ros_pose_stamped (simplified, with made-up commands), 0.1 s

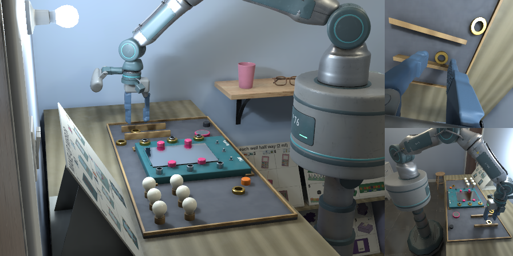R 637 -354 62, 5 -1 -100, 100 -6 5, 44. Base. Camera 948 1399 663, -28 -90 -34, -96 29 1
pose: {position: {x: 0.6365, y: -0.3538, z: 0.0622}, orientation: {x: 0.729, y: 0.684, z: 0.016, w: 0.023}}
gripper: {position: 0.0443}
base: {forward: 0.0000, left: 0.0000, turn_left: 0.000}

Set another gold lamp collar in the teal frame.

pose: {position: {x: 0.6365, y: -0.3540, z: 0.0605}, orientation: {x: 0.729, y: 0.684, z: 0.016, w: 0.023}}
